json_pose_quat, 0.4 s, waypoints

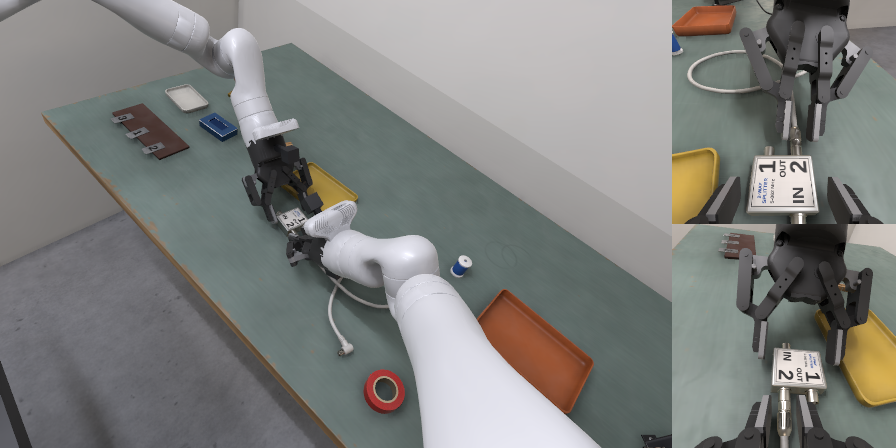R 666 59 36, 13 75 -65, 99 -4 14, 21. L 686 135 32, -4 -76 -65, -100 5 0, 70. Camera 313 -267 631, 54 40 -74, 75 -63 21
{"right": {"position": [0.666, 0.059, 0.036], "rotation": [0.239, -0.635, -0.649, -0.344], "gripper": 0.021}, "left": {"position": [0.686, 0.135, 0.032], "rotation": [0.301, 0.628, -0.658, 0.287], "gripper": 0.070}}

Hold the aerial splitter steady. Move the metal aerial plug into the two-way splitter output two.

{"right": {"position": [0.667, 0.045, 0.086], "rotation": [0.241, -0.635, -0.651, -0.339]}, "left": {"position": [0.685, 0.149, 0.082], "rotation": [0.295, 0.634, -0.656, 0.285]}}
